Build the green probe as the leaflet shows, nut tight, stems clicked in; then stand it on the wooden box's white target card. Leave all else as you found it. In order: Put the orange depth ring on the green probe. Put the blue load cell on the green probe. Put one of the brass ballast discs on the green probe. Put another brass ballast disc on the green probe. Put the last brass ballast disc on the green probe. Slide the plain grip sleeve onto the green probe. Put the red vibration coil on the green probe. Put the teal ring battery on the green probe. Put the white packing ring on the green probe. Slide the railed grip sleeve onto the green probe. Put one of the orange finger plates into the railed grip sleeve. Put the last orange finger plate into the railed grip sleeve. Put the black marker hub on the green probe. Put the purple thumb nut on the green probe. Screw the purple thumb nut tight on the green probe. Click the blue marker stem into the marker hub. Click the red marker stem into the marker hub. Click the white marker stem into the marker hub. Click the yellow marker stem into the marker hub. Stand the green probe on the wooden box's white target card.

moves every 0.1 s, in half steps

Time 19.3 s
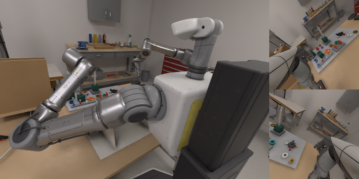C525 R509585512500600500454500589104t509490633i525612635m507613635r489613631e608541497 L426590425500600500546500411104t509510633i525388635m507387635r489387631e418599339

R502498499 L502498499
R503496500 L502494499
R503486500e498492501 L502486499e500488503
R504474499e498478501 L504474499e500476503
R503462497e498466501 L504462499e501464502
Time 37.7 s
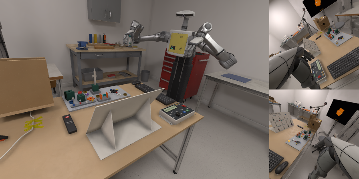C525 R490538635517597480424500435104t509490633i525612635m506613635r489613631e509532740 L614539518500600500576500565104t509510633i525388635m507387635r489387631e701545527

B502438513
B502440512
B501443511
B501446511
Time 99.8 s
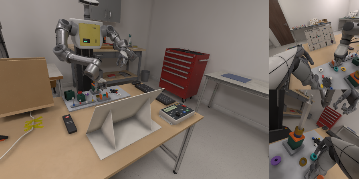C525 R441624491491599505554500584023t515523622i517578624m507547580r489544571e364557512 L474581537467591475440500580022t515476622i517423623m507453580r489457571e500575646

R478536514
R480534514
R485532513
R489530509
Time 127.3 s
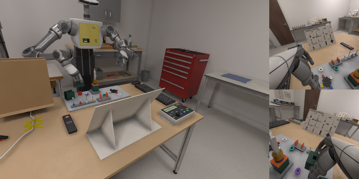C525 R405601487527593523568499426025t515521622i517576623m507548569r489545561e293571526 L473581537467591476440500580023t515477622i517422624m507453580r489457571e501573646

R487414563503504500500t501512497
R500416562503504500500t500512498
R522422560501506502500t500512498
R539430556501506502500t500512498
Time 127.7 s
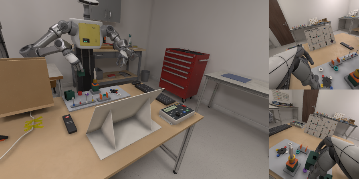C525 R405585499528593523564500423026t515521622i517576623m507549568r489547560e292567524 L473581537467592476440500580023t515477622i517422624m507453580r489457571e501573646

R557440549501506502500t501513497
R566450544503506500500t501513497
R572456542502504499500t500513497
R571462537500504500500t500512498
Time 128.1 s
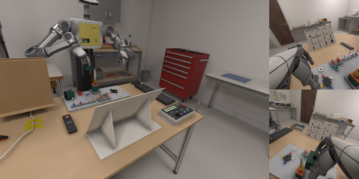C525 R417574508529593523561500421026t515521622i517576623m507549568r489547560e307568518 L474581537468592476440500580023t515477622i517422624m507453580r489457571e501573646

R557476531500504500500t500512498
R541492523t500512498
R522500513t500513498
Rt500513498
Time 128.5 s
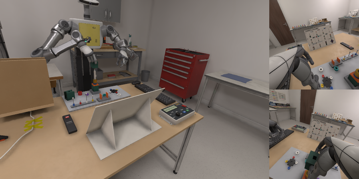C525 R427572512529593522559501419026t515521623i517576623m507549568r489547560e319569515 L474581537467592476440500580023t515477622i517422624m507453580r489457571e501573646

Rt500513497
Rt500513497
R500500503t500513497
R498510501498502501500t500512498
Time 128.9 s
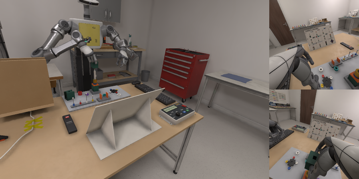C525 R427572512529593522559501419026t515521622i517576623m507549568r489547560e319569515 L474581537467592476440500580023t515477622i517422624m507453580r489457571e501573646

R497524503498504501500t500512498
R497536503t500512498
R498542501t500513498
R498544501t500513498
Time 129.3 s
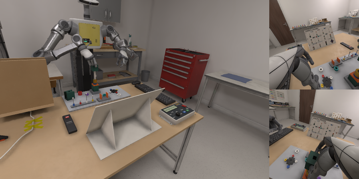C525 R427580512529593521558501418026t515521623i517576623m507549568r489547560e318573518 L474581537467592476440500580023t515477622i517422624m507453580r489457571e501573646

R498542501t500513498
R498534501t500513497
R498526501t500513497
R500522503t500513497
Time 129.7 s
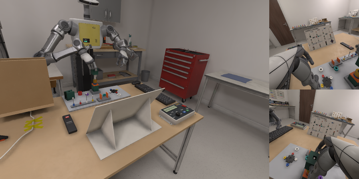C525 R426587512529593521558501419026t515521622i517576623m507549568r489547560e316576522 L474581537467592476440500580023t515477622i517422624m507453580r489457571e501573646

R500522503t500512498
R500522503t500512498
R498522501t500512498
R498524501t500513498
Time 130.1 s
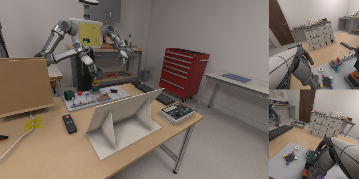C525 R427592512529593521558500419026t515520623i517576623m507549568r489547560e315579524 L474581537467592476440500580023t515477622i517422624m507453580r489457571e501573646

R498528501t500513498
R498526501t500513498
R498522501t500513498
R498520501t500513497
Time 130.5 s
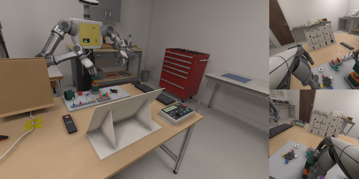C525 R426598512529593521558501419026t515521623i517576623m507549568r489547560e313581527 L474581537467592476440500580023t515477622i517422624m507453580r489457571e501573646

R500516503t500513497
R500508503t500513497
Rt500512498
Rt500512498i502487496
Rt500512498
Rt500512498
Rt500513498
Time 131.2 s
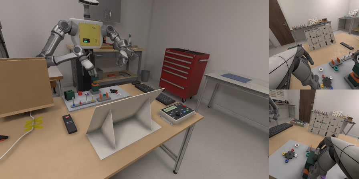C525 R427599512529593521558500418026t515520623i517576623m507549568r489547560e313582528 L474581537467592476440500580023t515477622i517422624m507453580r489457571e501573646

R498508501t500513498
R498526501t500513498
R498540501t500513498
R500544503t500513497
